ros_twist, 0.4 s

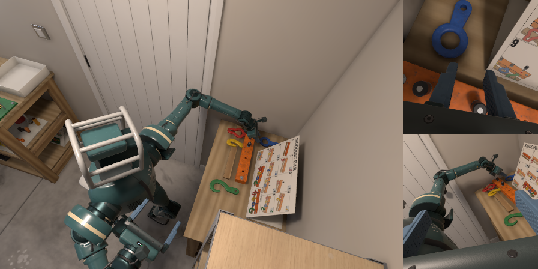R 287 -81 1345, -1 98 -20, 98 -3 -18, 110. L 448 648 953, 53 22 -82, 37 -93 -2, 35. Base. Camera 440 -205 2063, -22 52 -83, 87 48 7

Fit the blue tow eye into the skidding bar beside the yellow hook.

right_twist: {linear: {x: 0.000, y: 0.000, z: 0.000}, angular: {x: 0.00, y: 0.00, z: 0.00}}
right_gripper: {position: 0.110}
left_twist: {linear: {x: 0.132, y: 0.084, z: -0.045}, angular: {x: -0.13, y: 0.29, z: -0.29}}
left_gripper: {position: 0.035}
cmd_vel: {linear: {x: 0.000, y: 0.000}, angular: {z: 0.000}}
